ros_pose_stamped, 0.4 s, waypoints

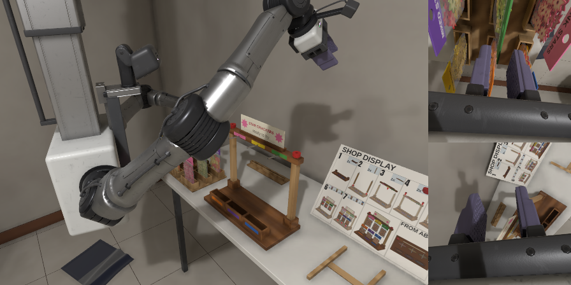R 611 -330 660, 71 0 -71, -49 -72 -49, 38. L 432 286 185, 0 0 -100, -96 -29 0, 22. Camera 120 -941 801, 27 86 -44, 94 -32 -4
right_pose: {position: {x: 0.6112, y: -0.3301, z: 0.6595}, orientation: {x: -0.858, y: 0.344, z: -0.354, w: 0.141}}
right_gripper: {position: 0.0376}
left_pose: {position: {x: 0.4320, y: 0.2861, z: 0.1847}, orientation: {x: 0.804, y: -0.594, z: 0.002, w: 0.001}}
left_gripper: {position: 0.0223}

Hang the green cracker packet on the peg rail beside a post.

right_pose: {position: {x: 0.6111, y: -0.3302, z: 0.6595}, orientation: {x: -0.858, y: 0.344, z: -0.354, w: 0.141}}
left_pose: {position: {x: 0.4324, y: 0.2861, z: 0.1524}, orientation: {x: 0.804, y: -0.594, z: -0.001, w: 0.002}}
